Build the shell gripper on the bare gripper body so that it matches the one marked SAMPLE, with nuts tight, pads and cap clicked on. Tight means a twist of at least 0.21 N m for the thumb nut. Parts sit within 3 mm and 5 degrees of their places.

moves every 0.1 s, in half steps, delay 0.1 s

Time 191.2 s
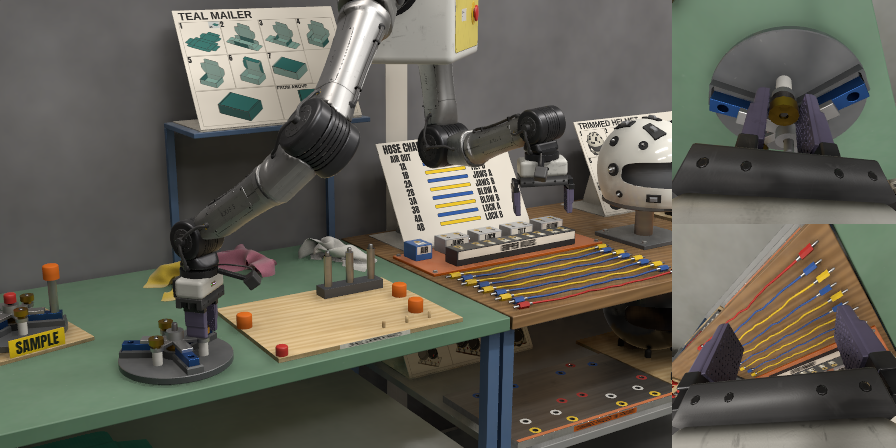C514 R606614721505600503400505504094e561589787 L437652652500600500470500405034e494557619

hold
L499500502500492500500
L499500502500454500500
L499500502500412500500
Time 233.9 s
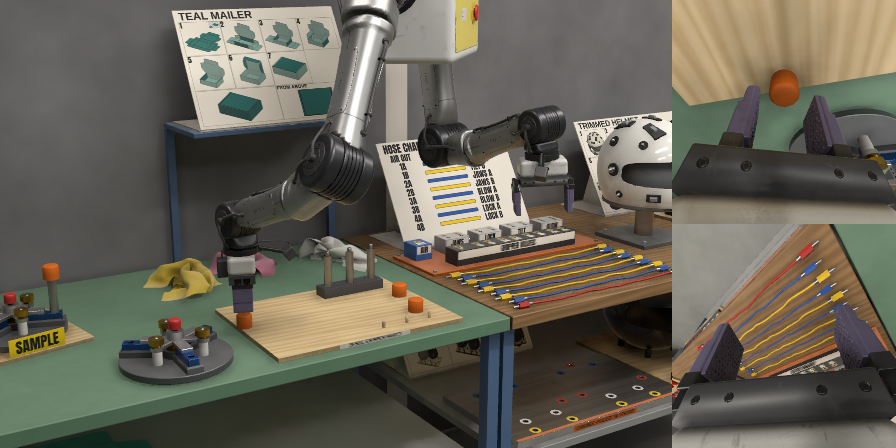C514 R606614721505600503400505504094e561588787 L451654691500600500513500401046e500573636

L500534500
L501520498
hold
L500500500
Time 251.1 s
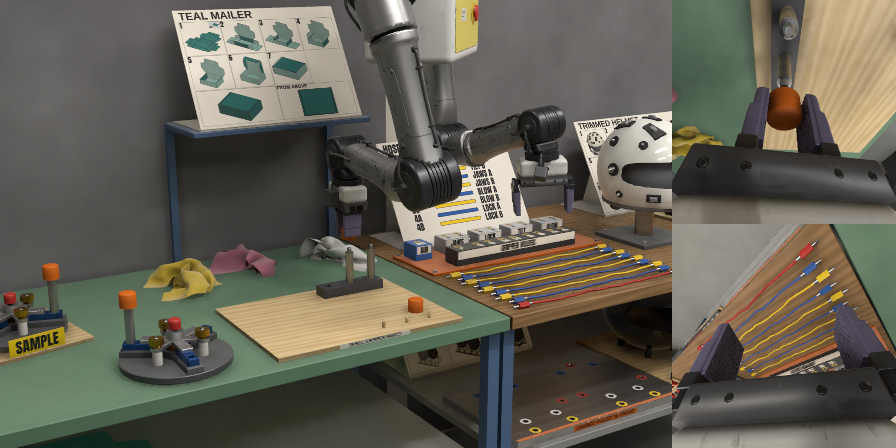C514 R606614721505600503400505504094e561589787 L504631746500600501539500408030e542586673

hold
hold
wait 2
L501508498
L501516498
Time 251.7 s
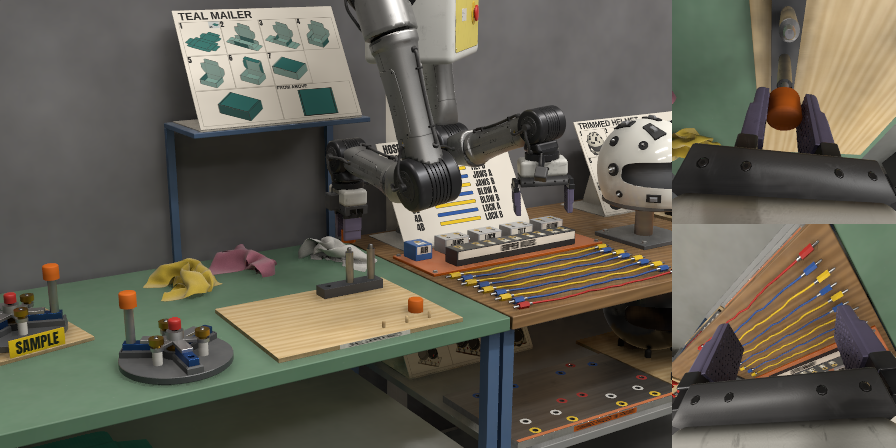C514 R606614721505600503400505504094e561589787 L504632745500600501539501408030e541586672

L501520498
L500518500
L500518500
L500518500
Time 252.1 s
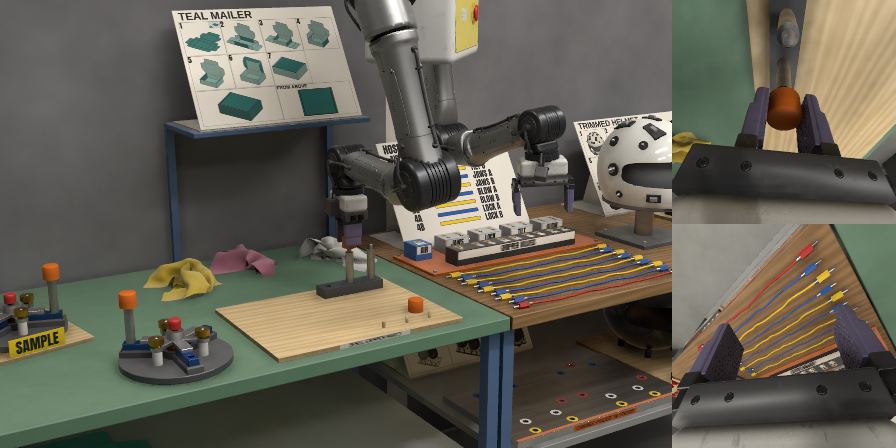C514 R606614721505600503400505504094e561589787 L504636745500600501539500408030e541586672

L500516500
L500512500
L500510500
hold
hold
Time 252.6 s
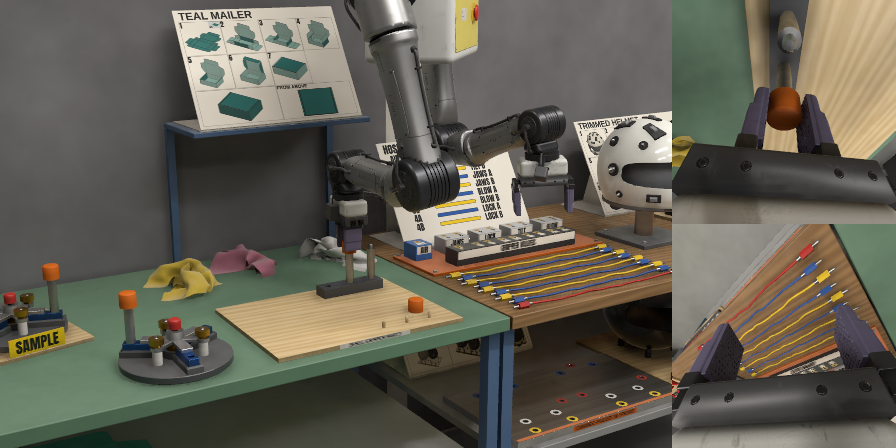C514 R606614721505600503400505504094e561588787 L504638745500600501539500408030e541586672

L500502500
L500494500
L500478500
L500464500
L500462500
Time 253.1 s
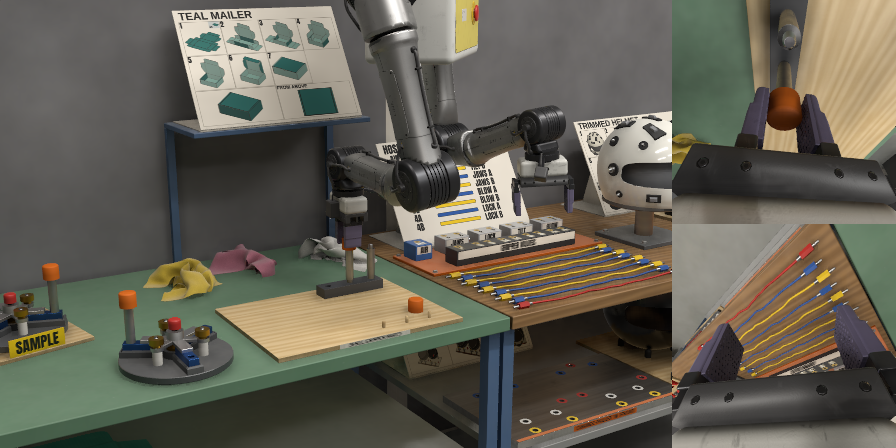C514 R606614721505600503400505504094e561589787 L504636746500600501539501408030e541586672

L500466500e507498504
L500480500
L500492500
L500498500
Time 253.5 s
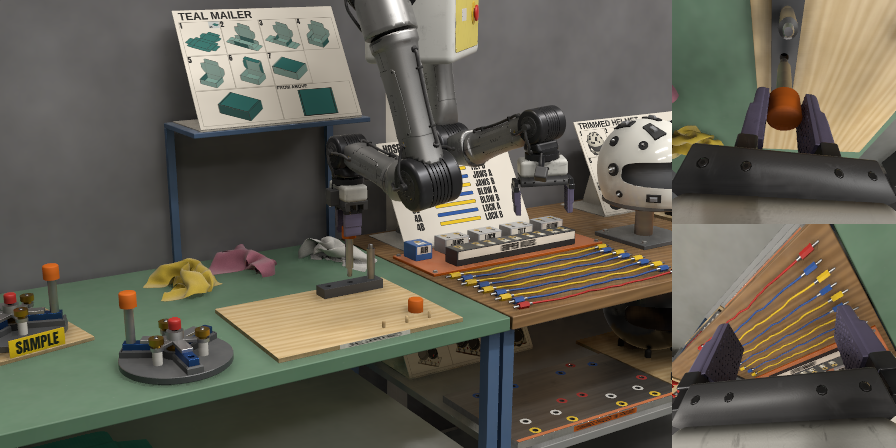C514 R606614721505600503400505504094e561589787 L504630745500600501539501408030e542586672

hold
hold
L497486493
L488472481
L470460453
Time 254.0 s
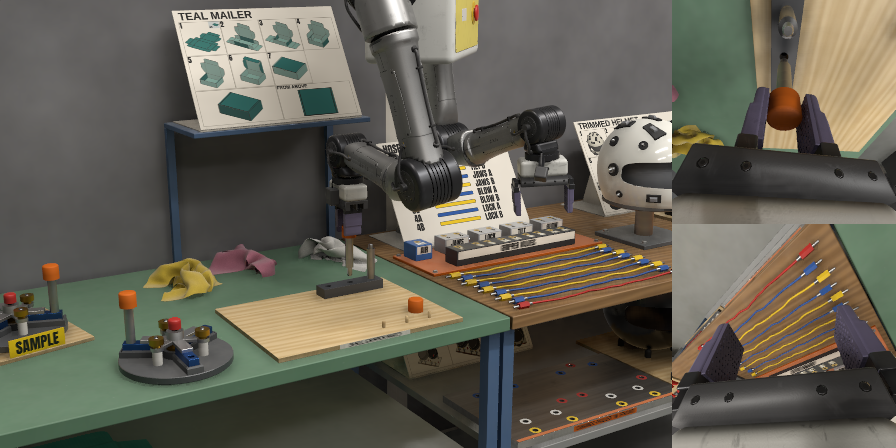C514 R606614721505600503400505504094e561589787 L504629745500600501539501408030e542586672

L451458423
L439462401e474488428
L432472393e473482422
L430478389e469476417
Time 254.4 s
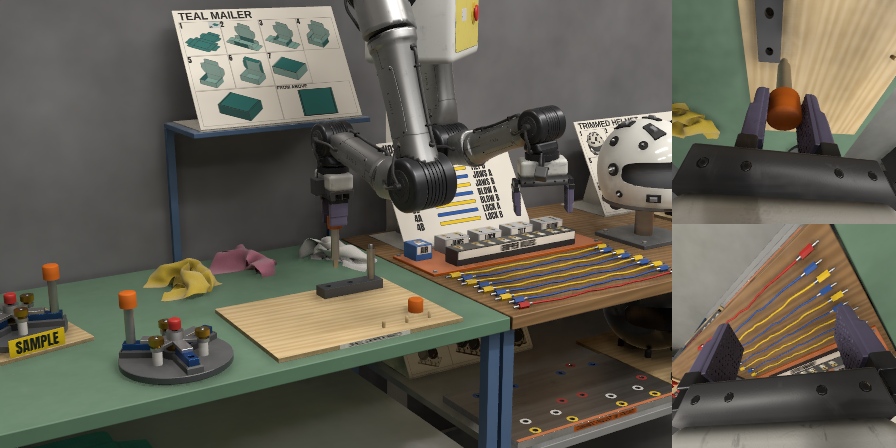C514 R606614721505600503400505504094e561589787 L495620731500600501539501408030e538584661

L428482388e467472416
L427488385e468466415
L431492387e469460417
L431494387e470456423
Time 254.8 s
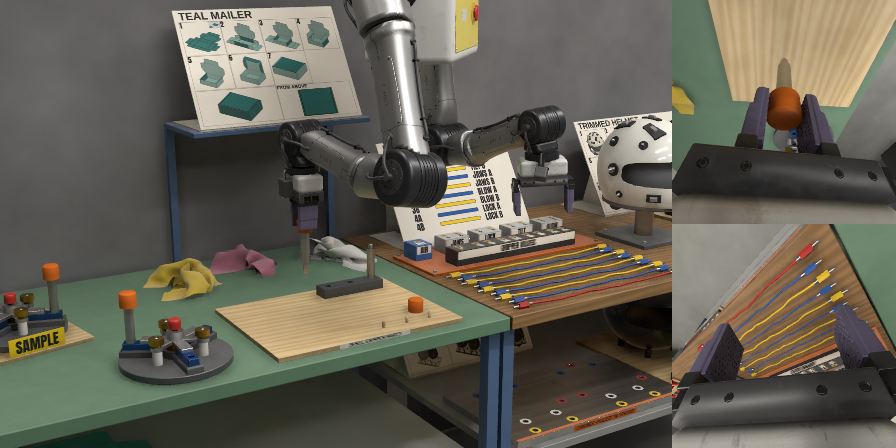C514 R606614721505600503400505504094e561589787 L480617707500600501539501408030e531578643

L429496386e471454428
L427498385e473452434
L429500386e473452441
L428504388498500499500e473456448
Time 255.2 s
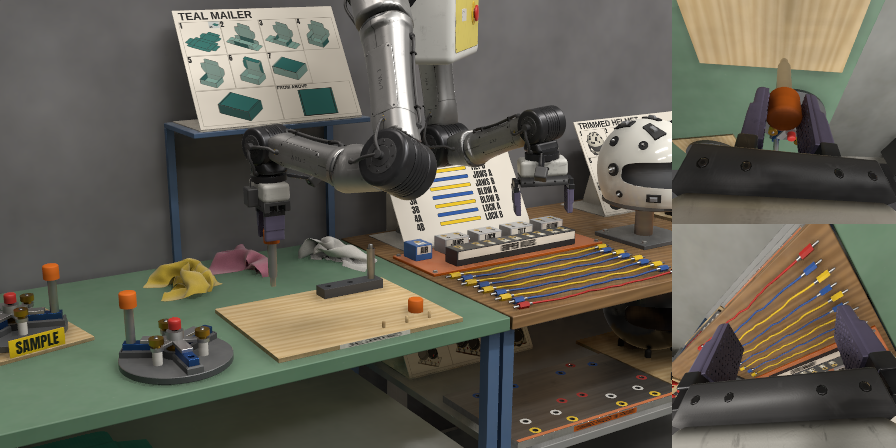C514 R606614721505600503400505504094e561589787 L465616683501600501539501408030e525569628

L430506389e472460457
L430510389e471464463
L431514387e469468470
L430522389e466476479
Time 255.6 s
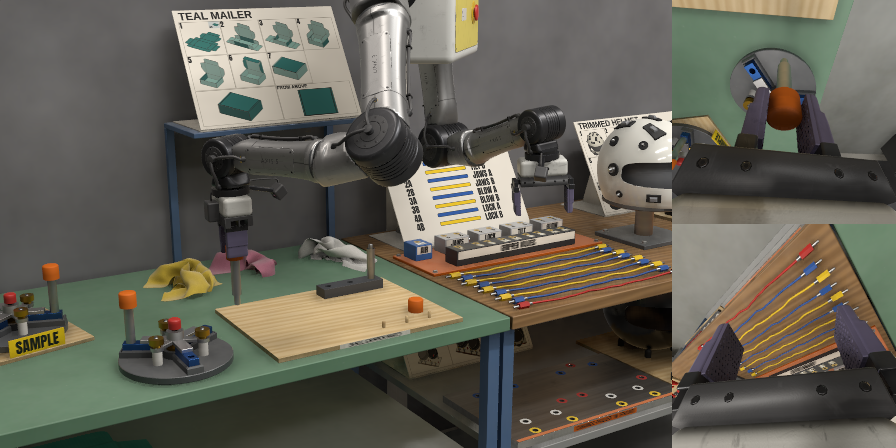C514 R606614721505600503400505504094e561588787 L450617659501600501539500408030e519560618

L434528394e462484489
L448540416e468496499
L464546440e471508508
L481542470
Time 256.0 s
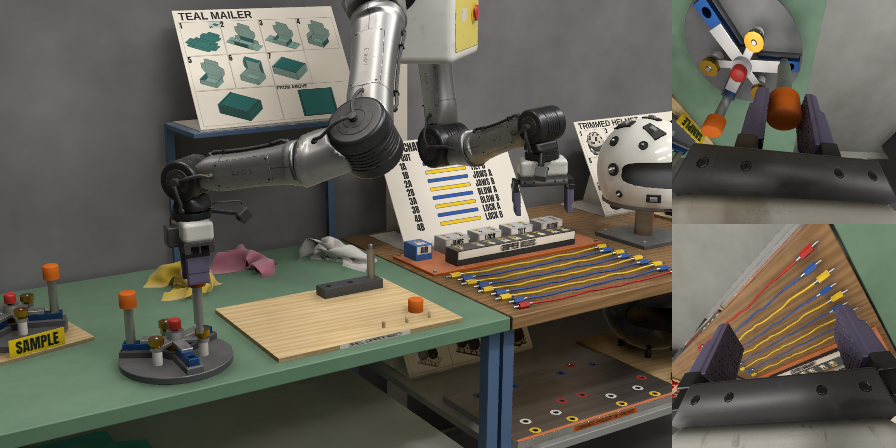C514 R606614721505600503400505504094e561588787 L436623638501600501539500408030e511556615

L495532492
L501518503
hold
hold
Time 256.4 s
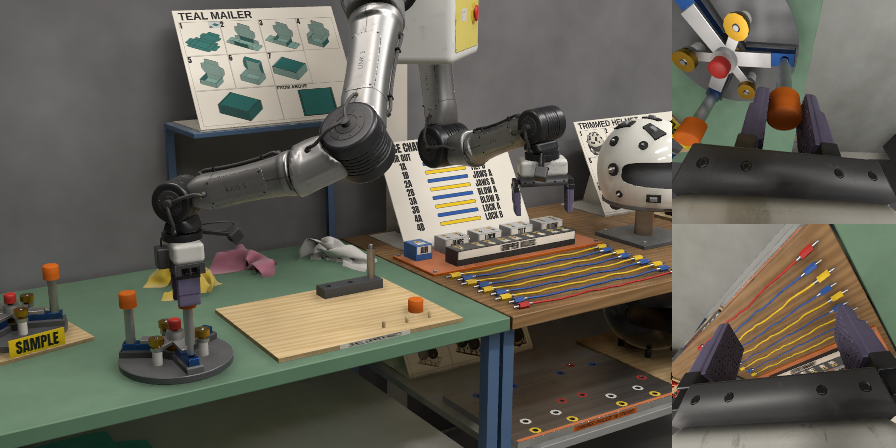C514 R606614721505600503400505504094e561589787 L433630634501600500539500408030e509558617

hold
hold
L501500498
L501502498
L501512498
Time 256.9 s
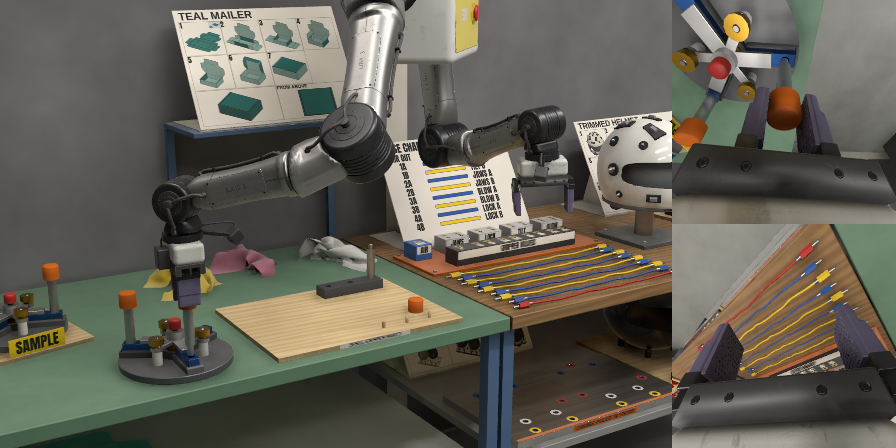C514 R606614721505600503400505504094e561589787 L433630634501600500539500408030e509559617

L500522500
L499524502
L500522500
L500514500
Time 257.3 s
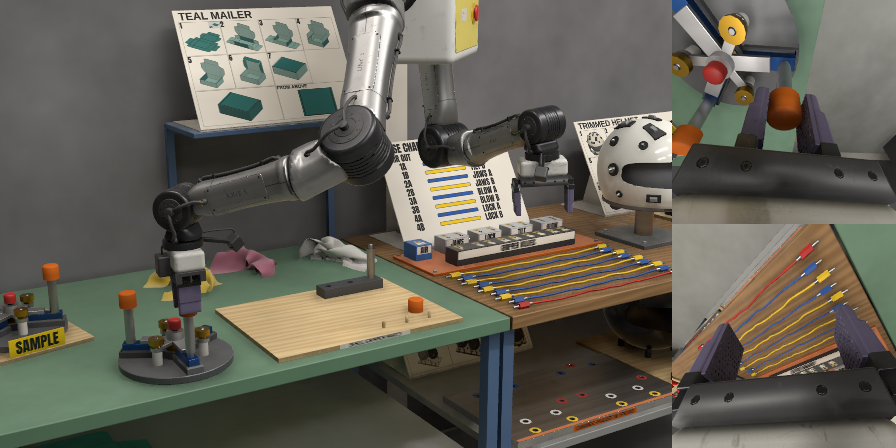C514 R606614721505600503400505504094e561589787 L434634634501600500539500408030e508560619

hold
hold
L500500500500500500514
L500500500500500500508
hold
